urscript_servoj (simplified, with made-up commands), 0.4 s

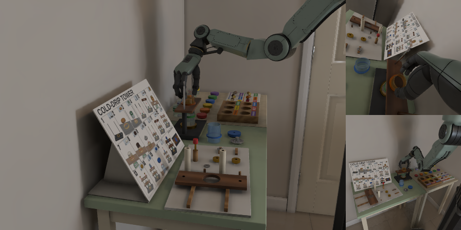R joints 58 33 69 36 -95 -78, 496 -435 173, -2 -1 -100, 90 43 -2, 55, tips 20 19 149, 31 92 150, 9 94 150, -13 49 76. Torso joints 781. Base. Camera 1053 879 529, -33 -89 -30, -94 35 -1
servoj([1.0082, 0.5729, 1.1971, 0.6245, -1.6609, -1.3563])
rq_move(134)
set_thumb([0.020, 0.019, 0.149])
set_index([0.031, 0.092, 0.150])
set_middle([0.009, 0.094, 0.150])
set_ring([-0.013, 0.049, 0.076])
set_torso([0.781])
set_base([0.000, 0.000, 0.0000])

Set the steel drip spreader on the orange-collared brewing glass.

servoj([1.0084, 0.5770, 1.2292, 0.6267, -1.6901, -1.3353])
rq_move(133)
set_ring([-0.013, 0.049, 0.080])
